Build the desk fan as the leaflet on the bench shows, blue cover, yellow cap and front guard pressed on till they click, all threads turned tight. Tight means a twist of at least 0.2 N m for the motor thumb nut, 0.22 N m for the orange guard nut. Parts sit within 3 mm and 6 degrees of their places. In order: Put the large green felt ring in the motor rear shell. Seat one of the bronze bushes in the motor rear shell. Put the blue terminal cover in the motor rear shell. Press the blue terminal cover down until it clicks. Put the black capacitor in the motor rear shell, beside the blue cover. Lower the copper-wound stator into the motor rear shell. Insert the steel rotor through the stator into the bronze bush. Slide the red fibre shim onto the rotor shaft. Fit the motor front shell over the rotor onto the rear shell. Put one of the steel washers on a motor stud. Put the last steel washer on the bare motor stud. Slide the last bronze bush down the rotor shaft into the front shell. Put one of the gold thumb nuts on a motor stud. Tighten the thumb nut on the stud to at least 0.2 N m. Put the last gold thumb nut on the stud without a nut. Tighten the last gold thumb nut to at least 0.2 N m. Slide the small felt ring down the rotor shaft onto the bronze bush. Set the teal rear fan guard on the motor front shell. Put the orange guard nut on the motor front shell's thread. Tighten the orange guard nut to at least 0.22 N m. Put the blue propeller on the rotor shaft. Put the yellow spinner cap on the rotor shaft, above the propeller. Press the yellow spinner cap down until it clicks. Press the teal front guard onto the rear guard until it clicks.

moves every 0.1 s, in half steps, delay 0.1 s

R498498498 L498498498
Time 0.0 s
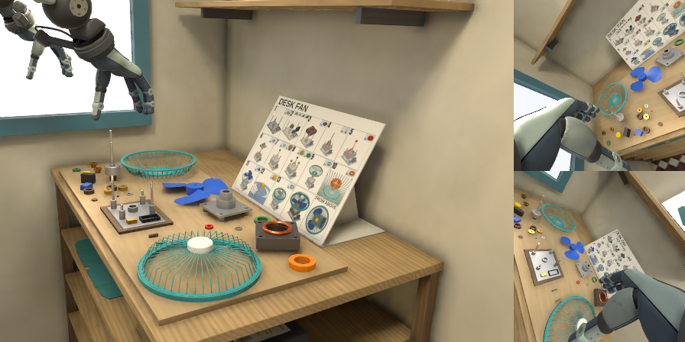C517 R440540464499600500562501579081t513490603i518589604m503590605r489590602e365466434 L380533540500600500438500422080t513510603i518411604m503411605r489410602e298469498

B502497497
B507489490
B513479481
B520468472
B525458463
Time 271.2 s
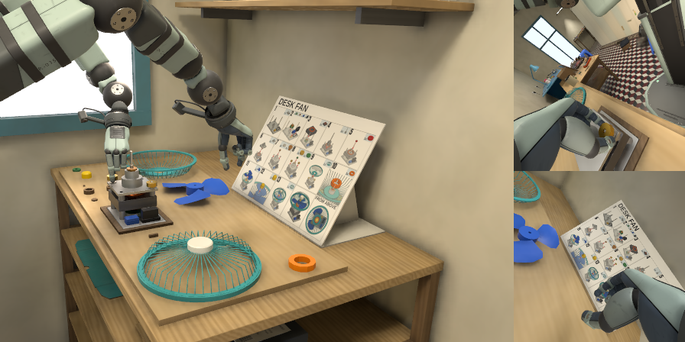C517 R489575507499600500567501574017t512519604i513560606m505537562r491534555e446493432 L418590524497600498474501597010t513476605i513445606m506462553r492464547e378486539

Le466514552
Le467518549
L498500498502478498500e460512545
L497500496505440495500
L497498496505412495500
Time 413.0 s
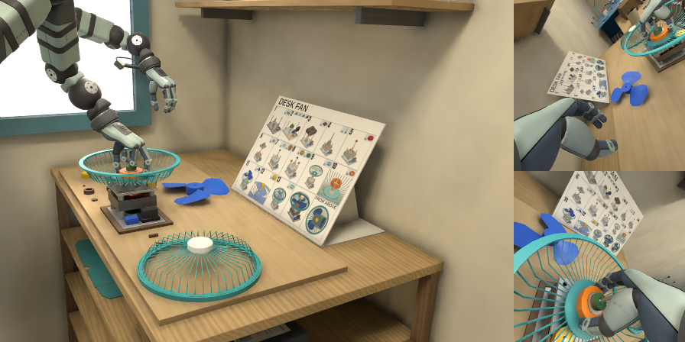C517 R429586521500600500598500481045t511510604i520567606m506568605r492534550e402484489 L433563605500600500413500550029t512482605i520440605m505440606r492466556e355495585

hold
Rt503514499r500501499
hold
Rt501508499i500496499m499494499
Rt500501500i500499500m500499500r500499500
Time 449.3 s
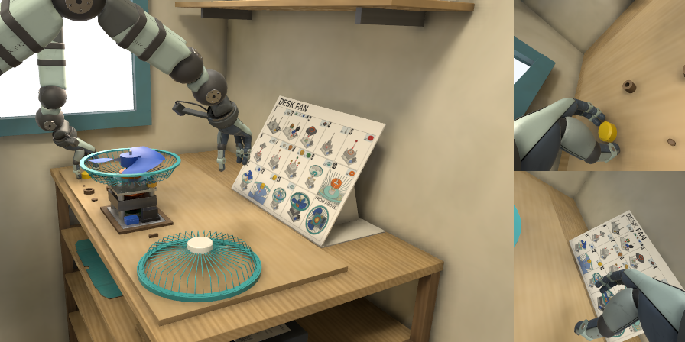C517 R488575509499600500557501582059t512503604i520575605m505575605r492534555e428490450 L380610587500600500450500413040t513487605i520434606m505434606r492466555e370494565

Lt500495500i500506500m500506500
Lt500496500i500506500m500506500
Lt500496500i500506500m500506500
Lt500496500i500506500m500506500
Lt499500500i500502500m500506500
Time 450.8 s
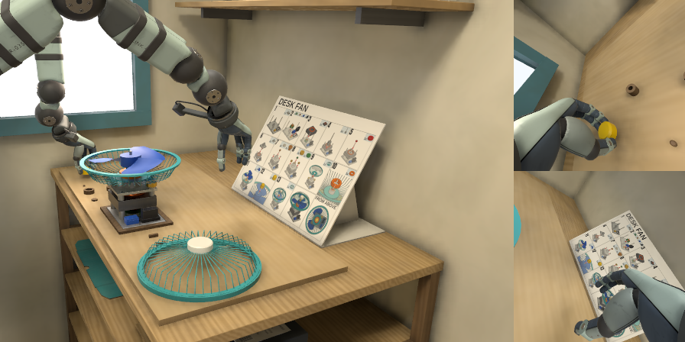C517 R488575509499600500557501582059t512503604i520575605m505575605r492534555e428490450 L380605587500600500450500413020t512479605i520445605m505447605r492466551e367489564

L498490498r500500498
Lr500499498
hold
hold
Lt501487497r500499499
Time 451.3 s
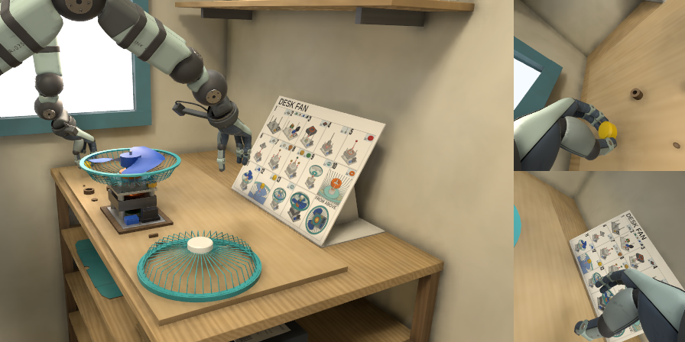C517 R489575509499600500557501582059t512503604i520575605m505575605r492534555e428490450 L380602587500600500450500413020t513479605i520446606m505447605r492465548e365486563

L507492495500502500500m500505499
L525480485498508502500i499509498
L547466472496516503500t501486496
L565452460496524503500i498509497
L576444452496528503500m499505498
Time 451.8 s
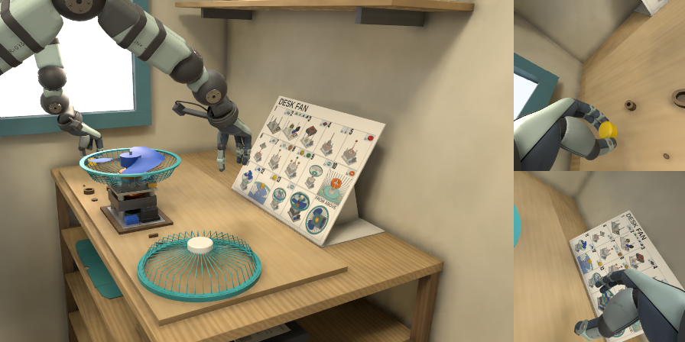C517 R488575509499600500557501582059t512503604i520575605m505575605r492534555e428490450 L388597583499600498443498418019t513479604i521446606m506447605r492464547e362482561

L580442451496530503500t502486496
L580442451495530503500
L580442451495528503500
L577440448495528503500
L572440441496530503500
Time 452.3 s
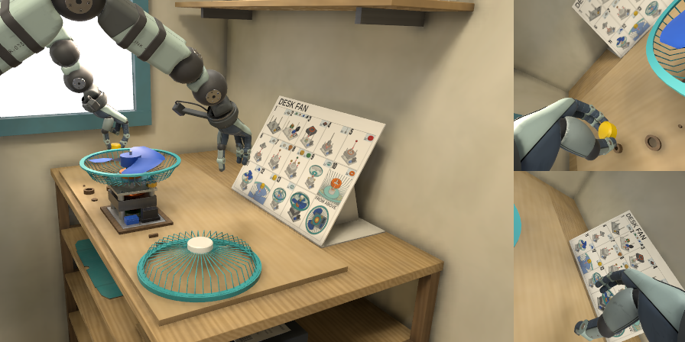C517 R488575509499600500557501582059t512503604i520575605m505575605r492534555e428490450 L409582570494600496424493436019t513478604i520445606m505447605r492464547e355473554

L562438434496530503500
L550438425495528503500
L539436419495528503500
L528438415496530503500
L521438412496530503500
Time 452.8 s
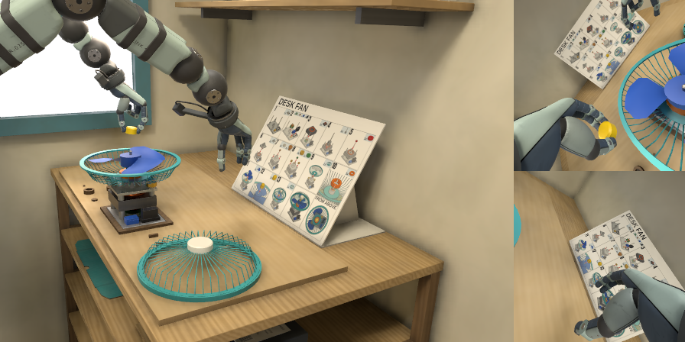C517 R489575509499600500557501582059t512503604i520575605m505575605r492534555e428490450 L424566550489599494410488459019t513478604i520445606m505447605r492464547e351469546

L519438411495528503500
L520448408495528503500e502500489
L522466406495528503500e518510496
L517506423495528503500e533520500
L509556453496528503500e548530505
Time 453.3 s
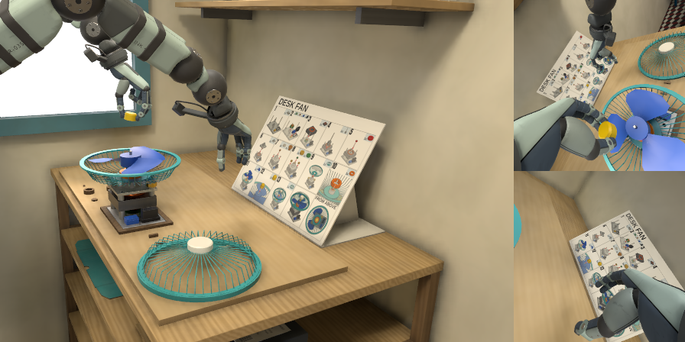C517 R488575509499600500557501582059t512503604i520575605m505575605r492534555e428490450 L430553526485599494402484485019t513478604i520445606m505447605r492464547e349468541

L502578477496524503500
L499572494498516502500
L496548501498510500500
hold
L496502501
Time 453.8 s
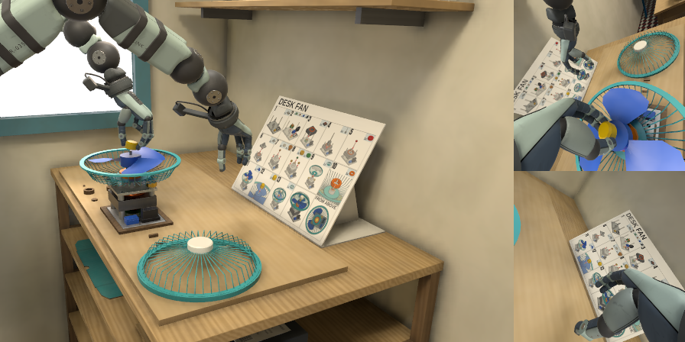C517 R489575509499600500557501582059t512503604i520575605m505575605r492534555e428490450 L431569521481598495402481501019t513478604i520445606m505447605r492464547e359474542

Lt500486496i499510497
hold
L498500500506500501500
L500500498517500503500e510508480
L499500496517500503500
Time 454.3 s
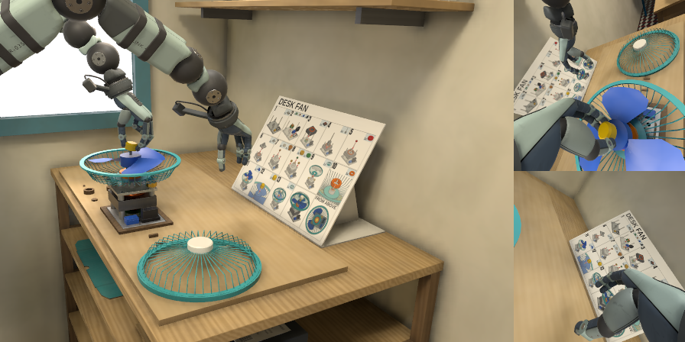C517 R489575509499600500557501582059t512503604i520575605m505575605r492534555e428490450 L431570522481598498402481501019t512478604i520446606m505447605r492464547e360475542

L498502498509500502500
L498502502e509506502
L496504503e511508512
Le509508513
L494500501
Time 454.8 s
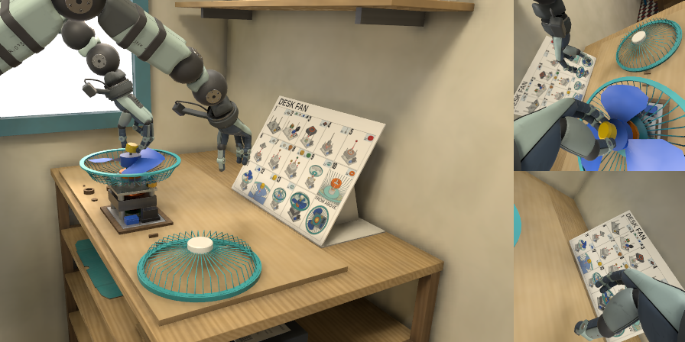C517 R488575509499600500557501582059t512503604i520575605m505575605r492534555e428490450 L431571521480598504402480500019t512478604i520446606m505447605r492464547e361476540

L492500500e504504511
L490500500e504504509
L490500500502500498500t502486497e501502506
L490498500500500492500e496498503
L490500500499500484500
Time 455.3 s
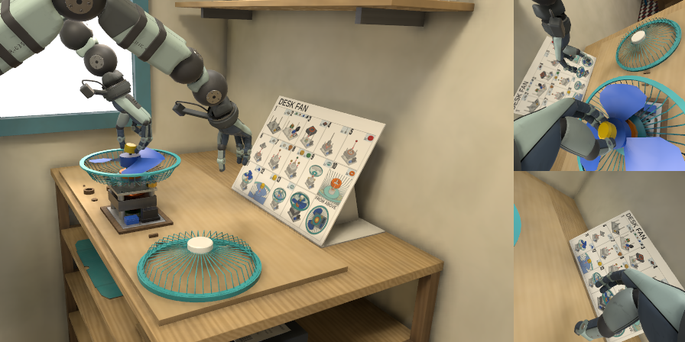C517 R489575509499600500557501582059t512503604i520575605m505575605r492534555e428490450 L430571521481598504402481499019t512478604i520446606m505447605r492464547e361476542

L490500500500500471500
L490500500500502471500
hold
L496500501499500496500
hold
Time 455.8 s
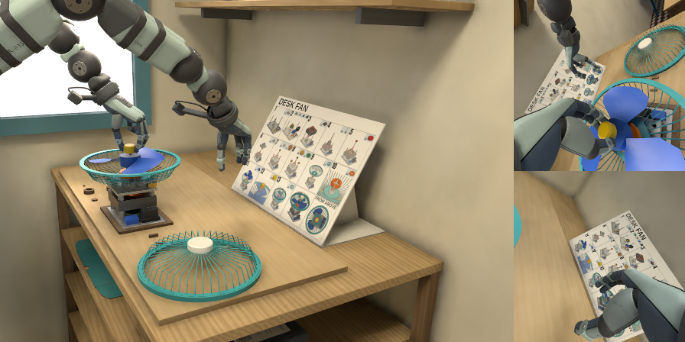C517 R488575509499600500557501582059t512503604i520575605m505575605r492534555e428490450 L429571521499600504400499500019t512478605i520445606m505447605r492464547e359474543

hold
L498504502498500498500
L498508502495500495500t502490498i498508498m500504499
L496506503t501496499i499503499m500501499
L496502503t499500500i500499500m500499500
